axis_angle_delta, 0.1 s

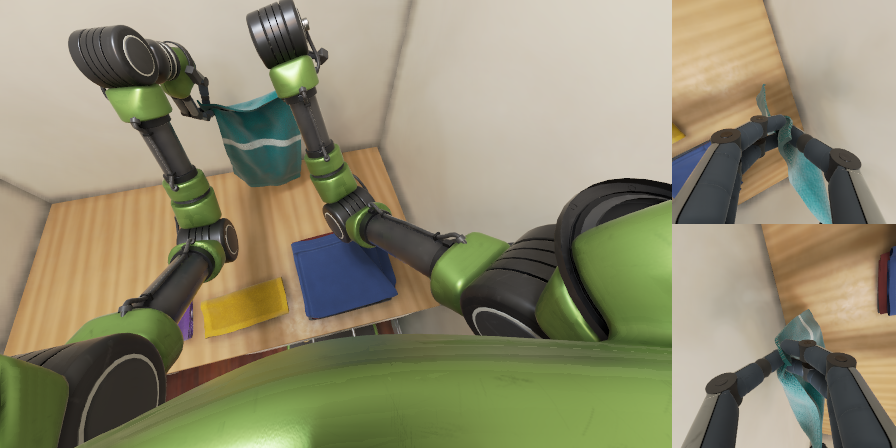R 667 -22 1252, 32 2 -95, -94 14 -32, 0, tips 0 -7 142, 12 5 144, -12 8 144. L 657 188 1246, 31 -2 -95, 87 -40 29, 0, tips 0 7 143, 12 -6 145, -12 -8 145. Base. Head -12 64. Camera 96 -12 1652, 43 -9 -90, -21 -98 0

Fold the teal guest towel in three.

right position: -0.6 4.0 1.1; rotation: -0.38 -0.20 0.90 1.7; thumb: 0.0 2.1 -1.2; index: 0.0 -1.7 -0.9; middle: 0.0 -1.7 -0.9
left position: -0.5 4.1 1.1; rotation: -0.09 -0.28 0.96 1.6; thumb: 0.0 -2.4 -1.5; index: 0.0 1.9 -0.9; middle: 0.0 2.1 -1.0
base: 0.0 0.0 0.0
